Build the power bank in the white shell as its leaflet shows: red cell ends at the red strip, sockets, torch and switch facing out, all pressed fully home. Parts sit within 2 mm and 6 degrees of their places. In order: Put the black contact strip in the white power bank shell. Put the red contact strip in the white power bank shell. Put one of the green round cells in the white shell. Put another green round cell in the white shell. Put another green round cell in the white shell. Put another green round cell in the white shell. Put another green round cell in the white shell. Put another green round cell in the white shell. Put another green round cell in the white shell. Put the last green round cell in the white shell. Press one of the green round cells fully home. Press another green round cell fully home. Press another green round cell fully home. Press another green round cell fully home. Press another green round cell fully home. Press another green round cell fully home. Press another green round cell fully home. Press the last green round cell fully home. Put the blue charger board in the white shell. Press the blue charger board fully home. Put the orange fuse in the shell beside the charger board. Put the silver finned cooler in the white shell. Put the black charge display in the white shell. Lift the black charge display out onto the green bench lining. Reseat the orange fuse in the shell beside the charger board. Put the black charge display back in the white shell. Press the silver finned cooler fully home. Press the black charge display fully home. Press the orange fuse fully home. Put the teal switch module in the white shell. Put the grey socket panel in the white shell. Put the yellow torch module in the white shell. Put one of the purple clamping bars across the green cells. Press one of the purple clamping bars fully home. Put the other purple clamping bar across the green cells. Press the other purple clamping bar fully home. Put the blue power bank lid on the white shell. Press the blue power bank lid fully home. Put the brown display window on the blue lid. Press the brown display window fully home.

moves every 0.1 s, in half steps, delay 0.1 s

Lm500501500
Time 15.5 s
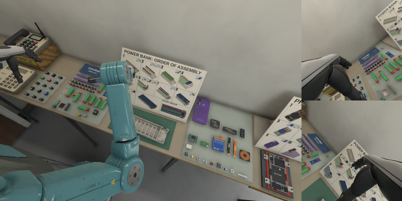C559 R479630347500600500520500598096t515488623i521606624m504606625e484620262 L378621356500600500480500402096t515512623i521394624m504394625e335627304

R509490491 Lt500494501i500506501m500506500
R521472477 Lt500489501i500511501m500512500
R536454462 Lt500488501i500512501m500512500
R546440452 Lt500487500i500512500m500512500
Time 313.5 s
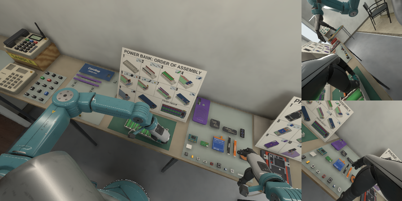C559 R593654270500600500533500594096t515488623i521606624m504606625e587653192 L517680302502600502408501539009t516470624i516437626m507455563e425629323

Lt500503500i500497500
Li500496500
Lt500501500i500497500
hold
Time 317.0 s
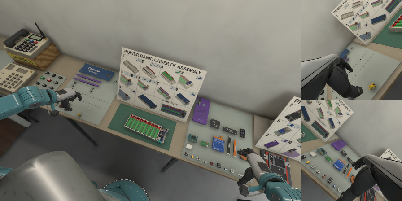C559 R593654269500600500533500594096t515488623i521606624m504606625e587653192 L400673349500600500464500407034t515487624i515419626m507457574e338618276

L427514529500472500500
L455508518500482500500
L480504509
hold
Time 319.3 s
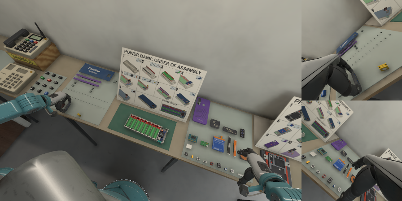C559 R593654270500600500533500594096t515488623i521606624m504606625e587653193 L391685349499600500477500403026t515482624i515424626m507457574e337619273

Lt500498500i501504500
Lt500494499i501506499m500500498
Lt500491498i501509498m500500497
Lm500500497
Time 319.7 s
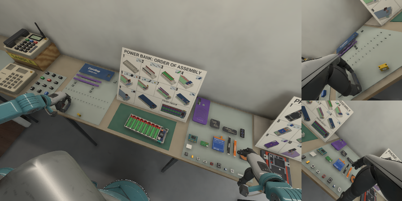C559 R593654270500600500533500594096t515488623i521606624m504606625e587653193 L391685349499600500477500403025t515481624i515426626m507457573e337619273

Lt501489498i501510498m500500497
Lm500500497
Lm500500497
Lt501490499m500500497
L500498500
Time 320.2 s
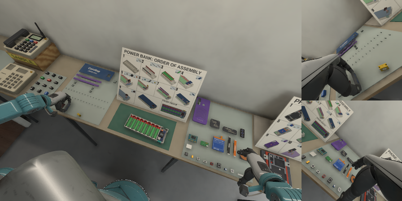C559 R593654270500600500533500594096t515488623i521606624m504606625e587653193 L391685349499600500477500403025t515481624i515426625m507457568e337619273

L500480500m500500497
L502462499
L514460497m500500497
L530468493
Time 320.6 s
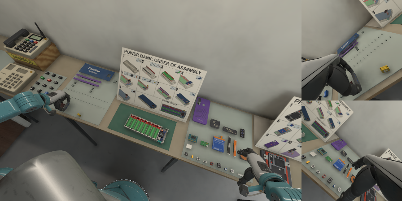C559 R593654269500600500533500594096t515488623i521606624m504606625e587653193 L391679349499600500477500403025t515481624i515426625m507457565e337618273

L556476485498502501500
L577480478496502500500m500499499
L596482472496502500500
L605482467496504502500
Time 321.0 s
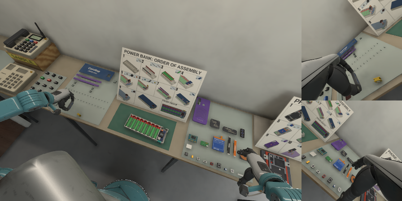C559 R593654269500600500533500594096t515488623i521606624m504606625e587653193 L405674345499600499476498403025t515481624i515426625m507456563e340619282

L608484468498504501500
L608484468497504499500e559500586
L608486468496504500500e572496590
L608488468496504502500e586496590
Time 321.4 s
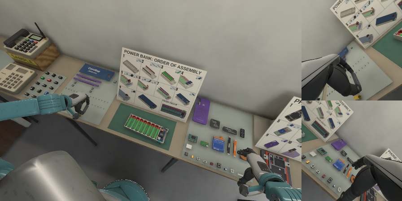C559 R593654270500600500533500594096t515488623i521606624m504606625e587653193 L428671338499600497474496404025t515481624i515426625m507456563e353619300

L610492467496504502500e597498586
L610492467498504501500e604498577
L610496467497504499500e614500567
L610498467497504499500e618500556
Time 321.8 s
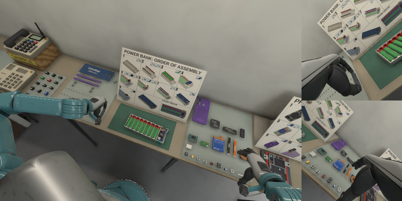C559 R593654270500600500533500594096t515488623i521606624m504606625e587653193 L451669332497600495471494404025t515481624i515426625m507456563e375619317

L610500467498504501500e621500546
L610502467498504501500e623502533
L610506467497504499500e619504521
L610508467497504499500
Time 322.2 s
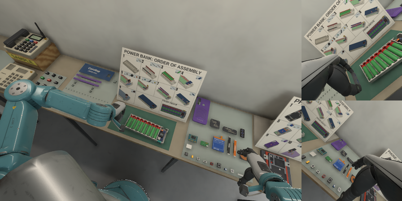C559 R593654269500600500533500594096t515488623i521606624m504606625e587653192 L475669324496600493469492405025t515481624i515426625m507456563e401619325

L608510468498504501500
L607512466498504501500
L607514466497504499500e610506481
L608516468497504499500e606506474
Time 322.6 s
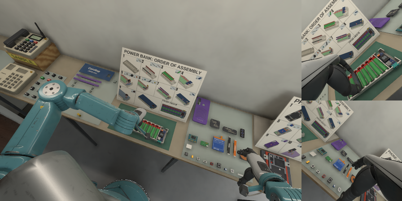C559 R593654270500600500533500594096t515488623i521606624m504606625e587653193 L498672317495599491466490406025t515481624i515426625m507456563e426621323

L608518468497504499500e603508467
L602518469497504499500
L582514475
L559510483500502500500
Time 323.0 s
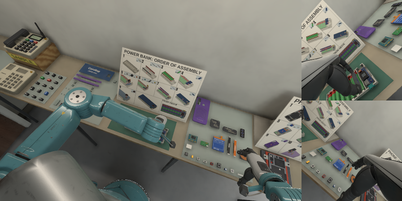C559 R594654270500600500533500594096t515488623i521606624m504606625e587653193 L521675311494599488464487408025t515481624i515426625m507456563e446623316

L532506492
L511502499
hold
hold
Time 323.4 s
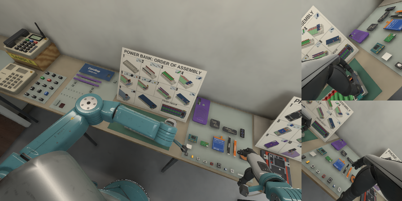C559 R593654270500600500533500594096t515488623i521606624m504606625e587653193 L526676309493599489463487408025t515481624i515426625m507456563e450624313

hold
hold
hold
L500508500
L498514501
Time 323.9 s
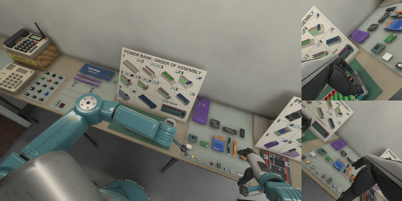C559 R593654269500600500533500594096t515488623i521606624m504606625e587653193 L526677309494599489463487408025t515481624i515426625m507456563e450624313

L498516501498502501500
L500512500
L501506502
L501502502504500498500
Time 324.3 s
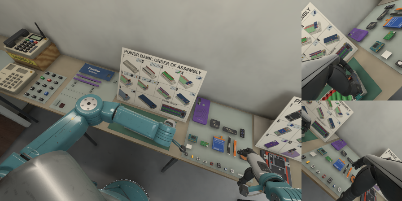C559 R593654270500600500533500594096t515488623i521606624m504606625e587653193 L526679309493599488462486408025t515481624i515426625m507456563e449625313

L499506498512500493500
L497508495520500491500
L497506495517500493500e499516498
hold
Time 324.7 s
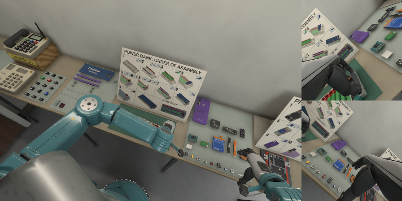C559 R593654269500600500533500594096t515488623i521606624m504606625e587653193 L526680309498600499462498407025t515481624i515426625m507456563e449627313

hold
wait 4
Lt501495499i500504499
Lt500499500i500501500
Lt500501500i500499500
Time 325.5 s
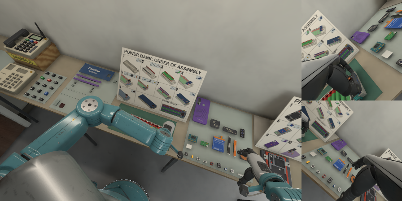C559 R593654269500600500533500594096t515488623i521606624m504606625e587653193 L526680309498600499462499407026t516482624i515425625m507456563e449628313

Lt500502500i500499500
Lt500502500i500498500
Lt500503500i500497500
Li500496500
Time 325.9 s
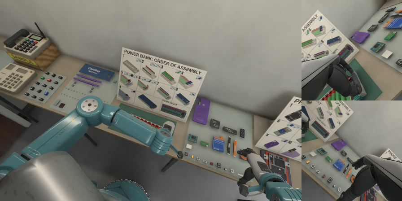C559 R593654270500600500533500594096t515488623i521606624m504606625e587653193 L526680309498600499462499407029t515484624i515424625m507456563e449628313

hold
Li500497500
hold
hold
hold
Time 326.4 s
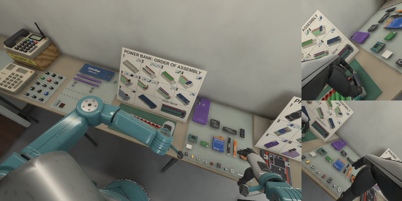C559 R593654269500600500533500594096t515488623i521606624m504606625e587653193 L526680309498600499462499407033t515486624i515420625m507456563e449628313

L497482499i501500500
L491464500500496500500t500497500i500502500m500501511
L472464506500490500500t500491500i500508500
L448476513500484500500t500496500i500506500
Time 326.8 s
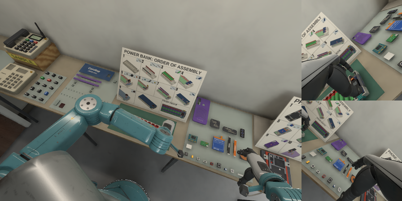C559 R594654269500600500533500594096t515488623i521606624m504606625e587653193 L523675309498600499465499406028t515483625i515422625m507457571e447625315

L420480521500474500500t500496500i500504500m500499502
L402480524500468500500t500499500m500499501e438470532
L393480525500464500500t500496500i500504500e432440530
L389482527500464500500t500496500e429426525
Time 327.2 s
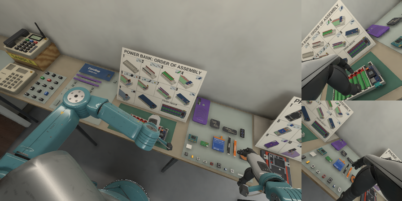C559 R593654270500600500533500594096t515488623i521606624m504606625e587653193 L504671314500600499486499401023t516479625i515427625m507456574e434619321

L387484528499464503500t500496500i500504500e426422518
L386488529499462503500i500501500e425420509
L386490526499462503500t500494499i500505499m500500498e426428502
L386492526498462501500t500499500i499500500m499500500e422452499
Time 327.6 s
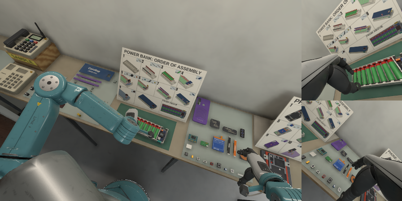C559 R593654269500600500533500594096t515488623i521606624m504606625e587653192 L480668320500600500513500401016t516474624i516431625m507456574e418604323

L387496528500462500500t500496499i500504499m500500499e419456494
L386500529501462502500t500502500i500500501m500500501e414470493
L386502526499462503500e411492492
L386508526499462503500e406510490
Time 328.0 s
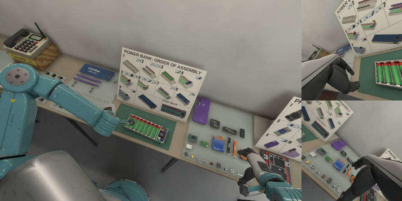C559 R593654269500600500533500594096t515488623i521606624m504606625e587654193 L453668326500600499543499410015t516474624i515432626m507456574e399598322

L387512528501464502500e402512483
L386512526500464500500e406516474
L388516525501464502500e406518470
L389518527501464502500e409524463
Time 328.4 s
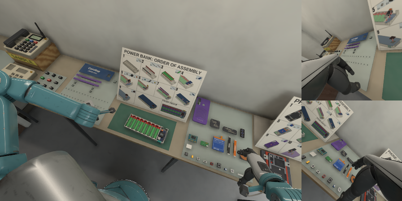C559 R593654269500600500533500594096t515488623i521606624m504606625e587654193 L431670331500600500563499422016t516475624i515432626m507456574e378602317

L391520526501464502500e411526458
L394520524501466502500e420526455
L415518519501472502500e442522461
L440512515500480500500
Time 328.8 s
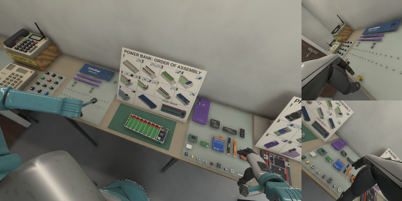C559 R593654270500600500533500594096t515488623i521606624m504606625e587653193 L408675336500600500581500441016t516475624i515432626m507456574e361607307

L467506507500488500500
L489504504
hold
hold
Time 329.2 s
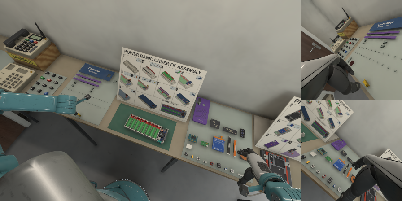C559 R594654270500600500533500594096t515488623i521606624m504606625e587653192 L405675337501600500583499444016t516475624i515432626m507456574e359608305

hold
hold
L500500500
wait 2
L514510501501498502500
L526522502501496502500
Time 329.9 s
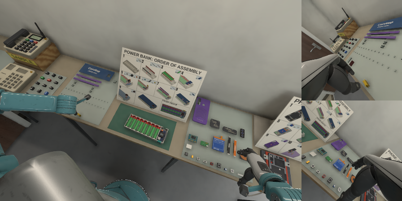C559 R593654269500600500533500594096t515488623i521606624m504606625e587653192 L406675337500600500583500444016t516475624i515432626m507456574e360608306

L524532503498496501500
L513536502500496500500
L503532501
L500524500
